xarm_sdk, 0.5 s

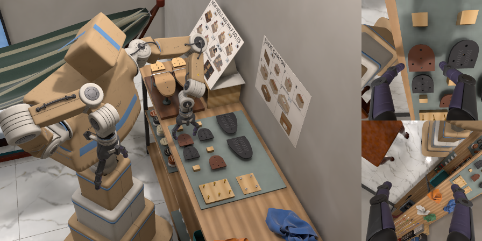R 279 -239 500, 0 0 -100, 0 100 0, 126, tips 0 -74 146, 0 74 147. L 214 363 63, 0 0 -100, 67 74 0, 76, tips 0 46 146, 0 -46 147. Base. Camera 897 -883 1619, -35 61 -72, 86 51 1
right.set_servo_cartesian([279.0, -238.6, 500.4, -179.9, -0.1, -180.0])
right.set_gripper_position(850)
right.move_thumb(0.0, -74.4, 146.1)
right.move_index(0.0, 73.7, 146.7)
left.set_servo_cartesian([214.0, 362.9, 63.4, 180.0, 0.3, 138.0])
left.set_gripper_position(510)
left.move_thumb(0.0, 46.4, 146.2)
left.move_index(0.0, -45.8, 146.7)
base.move(0.0, 0.0, 0.0)

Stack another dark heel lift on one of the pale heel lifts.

right.set_servo_cartesian([279.3, -238.6, 500.2, -179.9, 0.0, -180.0])
right.move_index(0.0, 73.6, 146.8)
left.set_servo_cartesian([214.2, 361.2, 33.8, 179.9, 0.3, 137.9])
left.move_thumb(0.0, 46.0, 146.2)
